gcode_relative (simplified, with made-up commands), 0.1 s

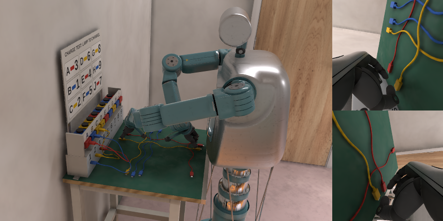R 194 -73 28, -57 -5 -82, 8 -100 0, 10, tips 17 29 106, 17 65 108, 7 43 74. L 563 -72 26, 57 -4 -82, 6 100 0, 9, tips 17 -30 106, 18 -64 108, 7 -43 74. Base. Camera 155 1277 847, 13 -89 -43, -98 -17 5

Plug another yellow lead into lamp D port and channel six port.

T1 G91 G1 X-0.1 Y0.0 Z-2.5 A0.0 B0.0 C0.0 S10.3
T2 G91 G1 X0.0 Y0.0 Z-2.5 A0.0 B0.0 C0.0 S9.4
